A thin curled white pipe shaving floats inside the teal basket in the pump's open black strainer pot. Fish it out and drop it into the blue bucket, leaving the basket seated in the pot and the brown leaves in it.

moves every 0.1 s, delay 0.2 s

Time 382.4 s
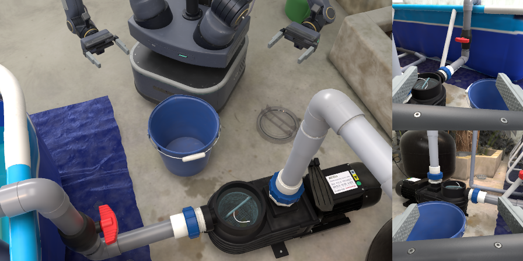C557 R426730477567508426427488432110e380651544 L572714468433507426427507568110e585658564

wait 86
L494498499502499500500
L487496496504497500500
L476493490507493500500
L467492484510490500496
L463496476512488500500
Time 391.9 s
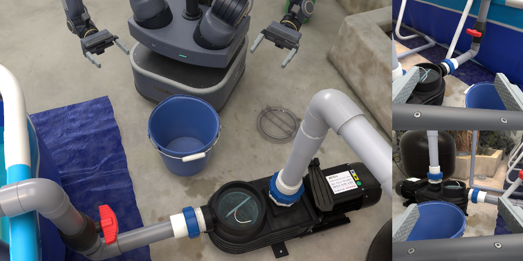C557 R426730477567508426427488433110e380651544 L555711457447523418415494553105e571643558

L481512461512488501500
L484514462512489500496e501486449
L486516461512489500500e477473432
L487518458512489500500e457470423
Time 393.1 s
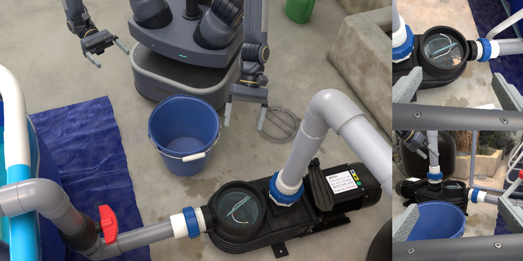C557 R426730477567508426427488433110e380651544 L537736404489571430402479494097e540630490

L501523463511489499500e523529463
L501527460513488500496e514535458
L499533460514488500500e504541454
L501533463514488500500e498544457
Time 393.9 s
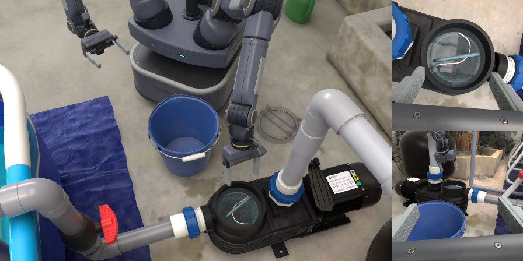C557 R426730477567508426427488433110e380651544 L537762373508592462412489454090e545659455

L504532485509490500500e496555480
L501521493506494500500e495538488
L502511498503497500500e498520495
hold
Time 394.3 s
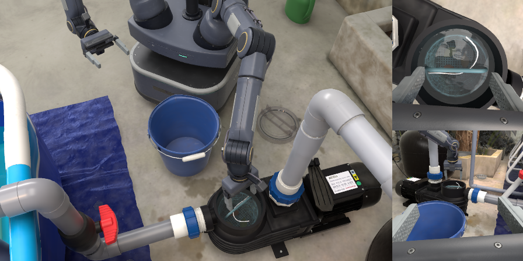C557 R426730477567508426427488433110e380651544 L537778363512597481421498439090e543684443

hold
hold
hold
hold
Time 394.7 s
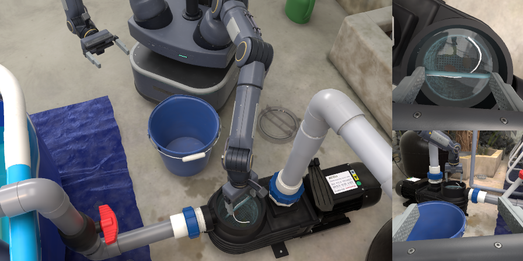C557 R426730477567508426427488432110e380651544 L538781363513598484422500437090e543689441

L500498500
hold
L500498500
hold
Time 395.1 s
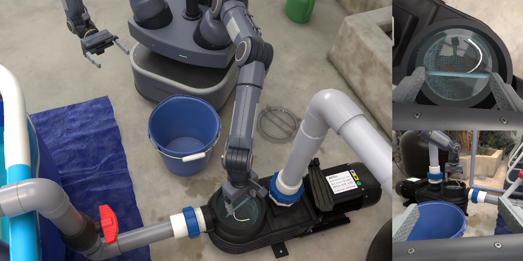C557 R426730477567508426427488432110e380651544 L538781363513598484422500437090e543689441

hold
hold
hold
hold
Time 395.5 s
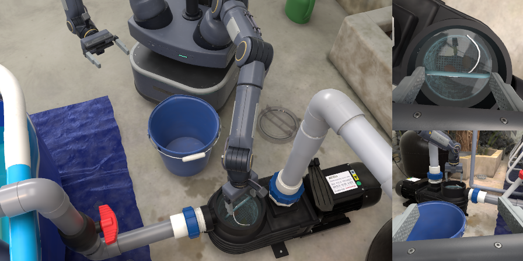C557 R426730477567508426427488432110e380651544 L538781363513598484422500437090e543689441

hold
hold
L502506498499500500512
L505514496
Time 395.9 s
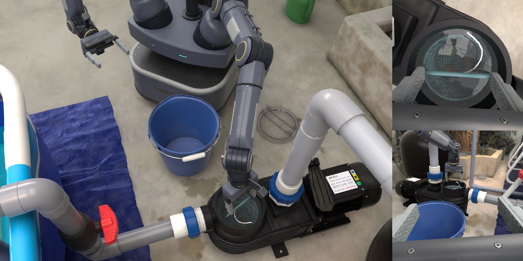C557 R426730477567508426427488432110e380651544 L538781363513598484422500437090e543689441

L506522495500499500500
L506524494
L505526495
L504524496
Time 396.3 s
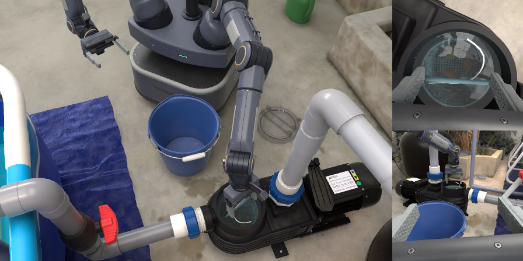C557 R426730477567508426427488432110e380651544 L539786361513598484422500437095e542694440

L503522497
L502517497499500499483
L502508499
L501502500500500500465
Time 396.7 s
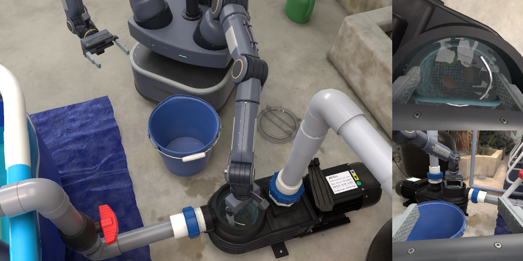C557 R426730477567508426427488432110e380651544 L541797359513598484423500437102e541706439

R500499501 L502498501
L501500502500500500460
L501499502500500500472
L501499501
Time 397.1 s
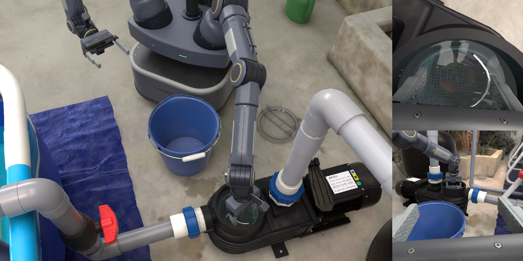C557 R426730477567508426427488432110e380651544 L541799359513598484423500437075e540709439

hold
hold
L500499501499500500490
hold
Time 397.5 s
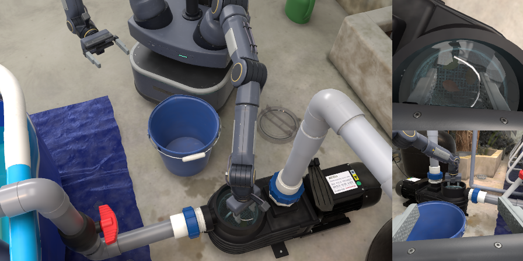C557 R426730477567508426427488432110e380651544 L542799359513598484423500437056e541708439

L501498500500500500500
hold
hold
hold
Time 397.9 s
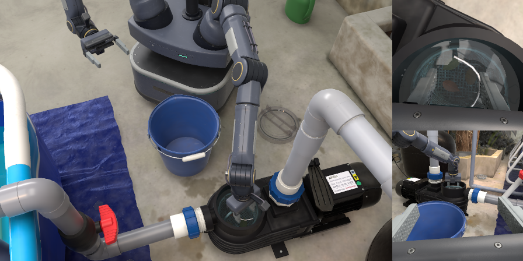C557 R426730477567508426427488432110e380651544 L542799359513598484423500437055e541708439

L499500499498500500500
L499501496495499499500
L500501492490499497500
L500500489486499495500
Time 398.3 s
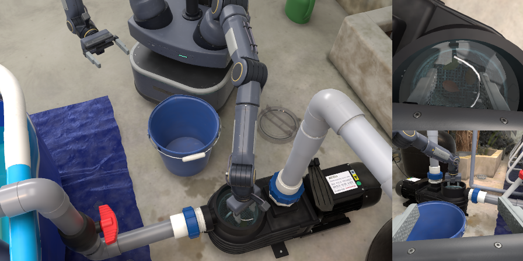C557 R426730477567508426427488432110e380651544 L542799359513598483423499437055e541708439

L500498490485500494500
L499496492484501493500
L499494494484502492500
L499493496485503491500
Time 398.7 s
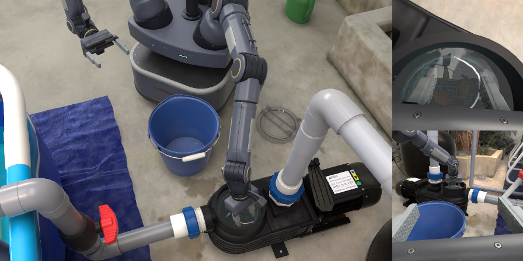C557 R426730477567508426427488432110e380651544 L542800355520592467423494436055e540702439

L499492497485503491500e450488502
L500491498485503491500e439497504
L500491498487503492500
L502493500490502493500
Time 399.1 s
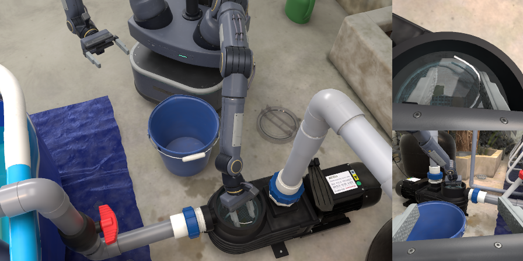C557 R426730477567508426427488433110e380651544 L542798353529580447420490441055e527695439

L503493500491501493500
L505493500491501493500
L504489498491501493500
L502487496491502493500
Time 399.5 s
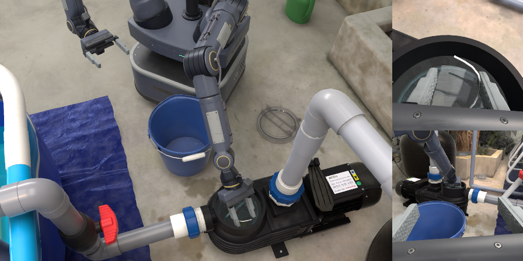C557 R426730477567508426427488432110e380651544 L542795353534567434416490447055e500701444

L502484495489502492500
L506482494487503491500
L506477490487504490500
L508472487489504490500
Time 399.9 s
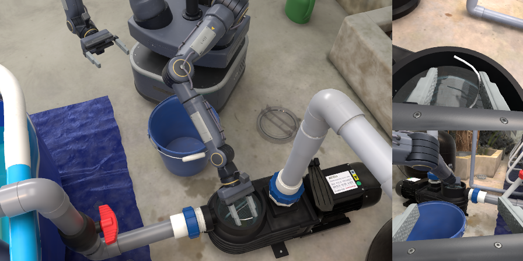C557 R426730477567508426427488432110e380651544 L543790351538554425414492450055e483723454

L507469487493505492500
L501468489499507496500
L496473493504507500500
L493481498506506502500
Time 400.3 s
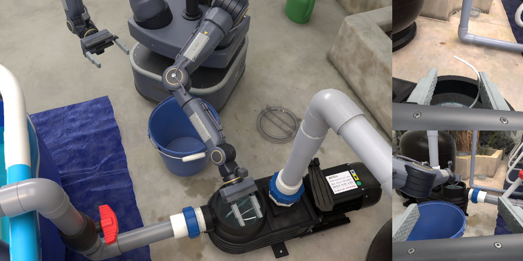C557 R426730477567508426427488432110e380651544 L545779346539537416410496457055e482740461

L494490501
L496496502502502501500
L500499501
hold
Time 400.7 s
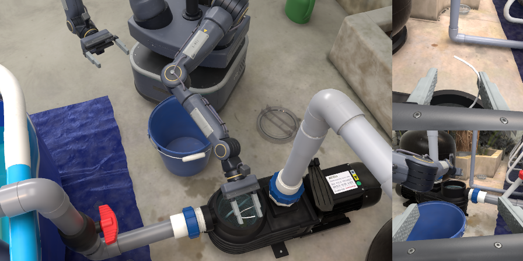C557 R426730477567508426427488432110e380651544 L543771345531542415407498464055e481734459

hold
hold
hold
L501500501
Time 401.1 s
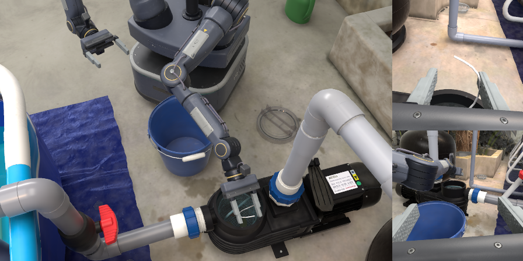C557 R426730477567508426427488432110e380651544 L543771345531543415406498465055e481734459

hold
hold
hold
hold
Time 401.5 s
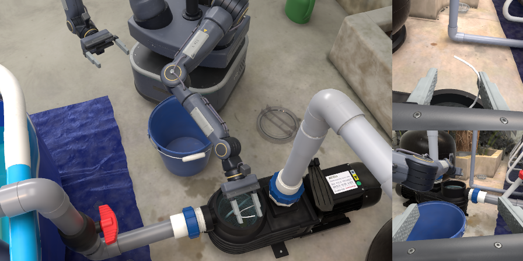C557 R426730477567508426427488432110e380651544 L543771345531543415406498465055e481734459

hold
hold
Le499487496
Le498478494
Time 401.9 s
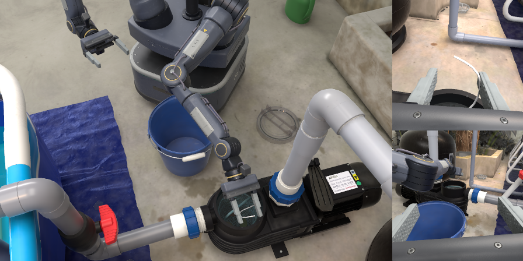C557 R426730477567508426427488432110e380651544 L543771345531543415406498465055e481734459

L499499500e498476494
Le500480494
L499499500e501480494
L498496503e499481496
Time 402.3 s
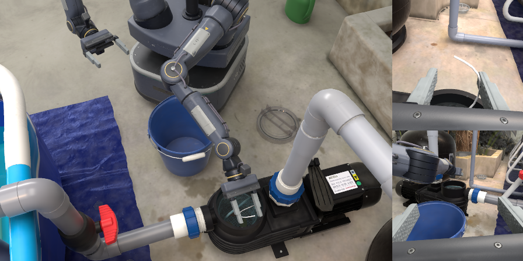C557 R426730477567508426427488432110e380651544 L543771345531543415406498465055e481727457

L496493508501501500500e494484501
L490490519503502500500e485485508
L483488531505503501500e474483519
L477488540506503501500e469481525
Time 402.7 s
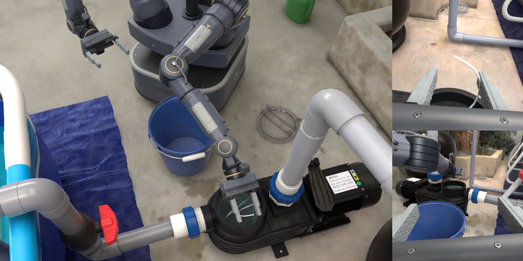C557 R426730477567508426427488432110e380651544 L542770346530544415406498465055e480720456

L475490546506504501500e469480528
L473494550506505501500e469479532
Re499500498 L473495551507505501500e472481534
L472497551507505501500e473483536
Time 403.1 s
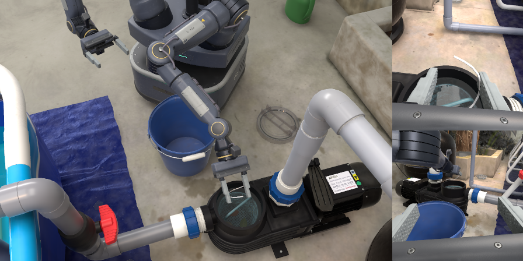C557 R426730477567508426427488432110e380651544 L533766362526550417405499470055e468713465

Re498500496 L472499550507504501500e476484538
L471502551507505501500
L472503551507505501500
L473505551507505501500
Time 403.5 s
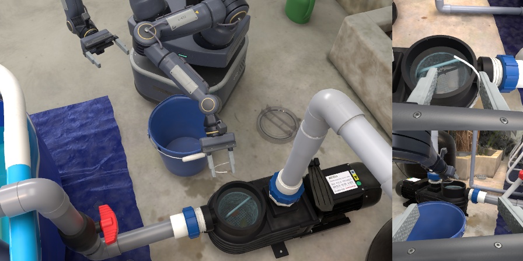C557 R426730477567508426427488432110e380651543 L521764383519558421403500477055e456706481

L472507552507505501500e486487543
L472509551507504501500e488490546
L472512551507504501500e491491546
L473516550507505501500e494493544
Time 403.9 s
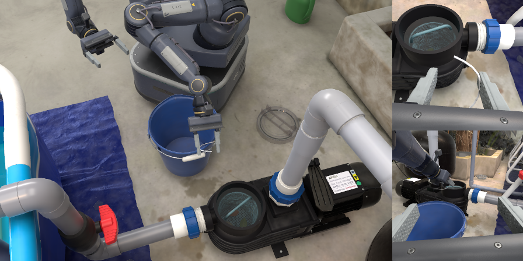C557 R426730477567508426427488432110e380650543 L509766404513565425401501484055e449700498

L474518548507505501500e496495543
L475524546507505501500e497499542
L476529545507505501500e499505540
L479535539507505501500e500513531
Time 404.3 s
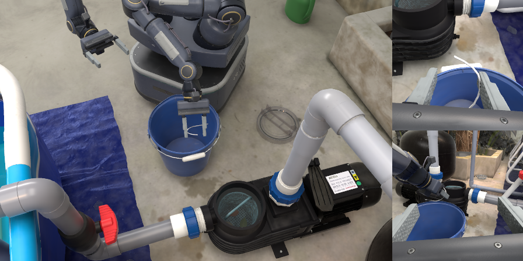C557 R426730477567508426427488432110e380651543 L498772425507572431400501491055e445698518

L483538531507504501500e500513518
L489534520505503501500e500512504
L495524511503502500500e500508497
L498514505502501500500e500506496
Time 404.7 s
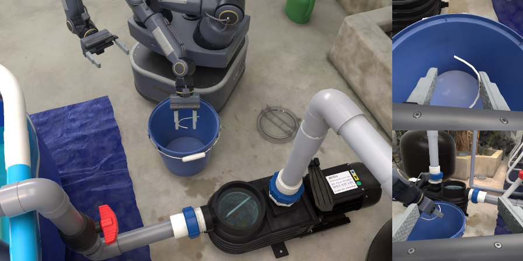C557 R426730477567508426427488432110e380651544 L489786441502578438400501498055e445702531

hold
L500500500
hold
L501499500500500500540
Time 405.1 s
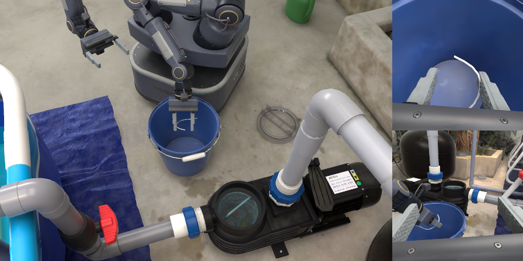C557 R426730477567508426427488432110e380650544 L487793444501580440400500499055e445705531

hold
hold
hold
hold
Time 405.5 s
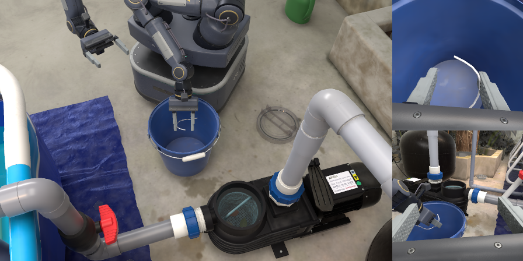C557 R426730477567508426427488433110e380651544 L487793444501580440400500499055e445705530

L500500500
hold
hold
hold
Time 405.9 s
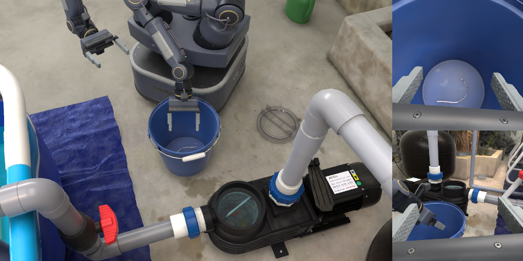C557 R426730477567508426427488432110e380651544 L487793444501580440400501499095e445705530

hold
hold
L500497501
L500493504
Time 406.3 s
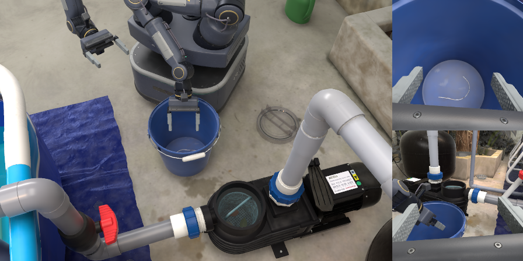C557 R426730477567508426427488432110e380651544 L487793444501580440400501499095e445705530

L500485509
L500477514
L500469518
L501466520
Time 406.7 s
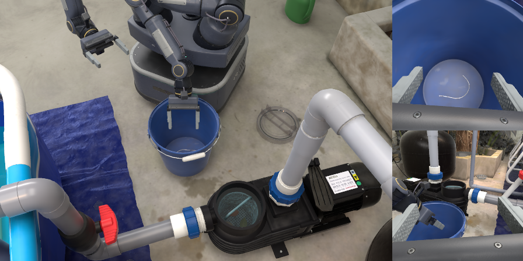C557 R426730477567508426427488432110e380651544 L487790445501580440400501499095e446702532

L501466520
L500467520
L500473516
L501480511
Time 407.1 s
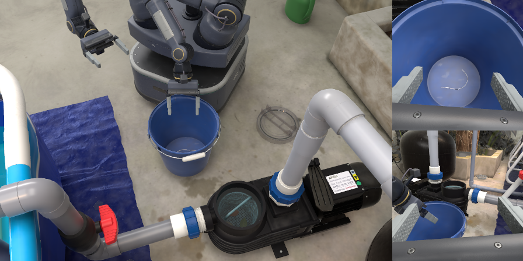C557 R426730477567508426427488432110e380651543 L487777453501580440400500499095e450684540

L501489506
hold
hold
hold
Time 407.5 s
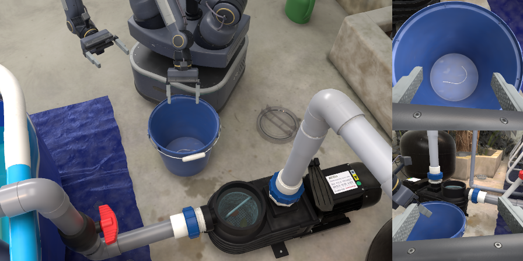C557 R426730477567508426427488432110e380651543 L487768458501580440400500499095e456671545

hold
hold
hold
hold
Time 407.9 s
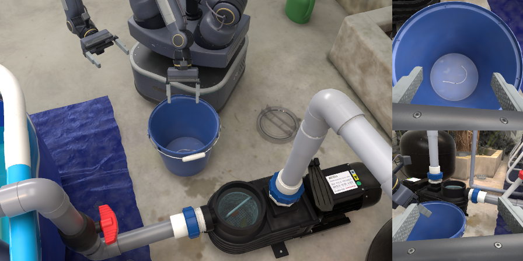C557 R426730477567508426427488432110e380651543 L487768459501580440400500499095e456671545

hold
hold
hold
hold
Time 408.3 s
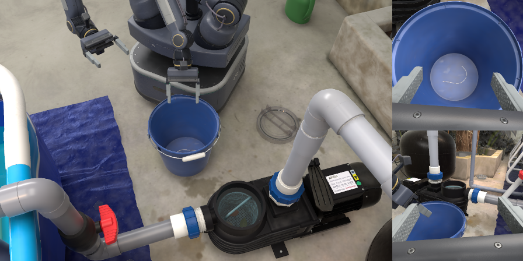C557 R426730477567508426427488432110e380651543 L487768459501580440400500499095e456671545

hold
hold
hold
hold
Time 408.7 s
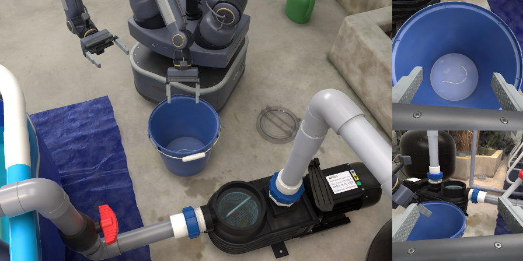C557 R426730477567508426427488432110e380651543 L487768458501580440400500499095e456671545

hold
hold
hold
hold
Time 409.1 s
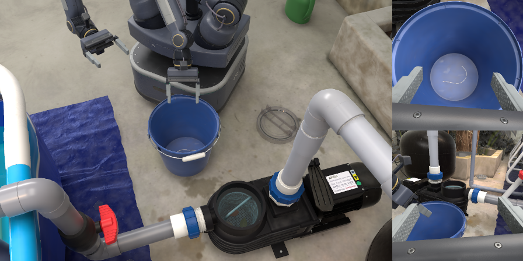C557 R426730477567508426427488432110e380651543 L487768458501580440400500499095e456671545

done
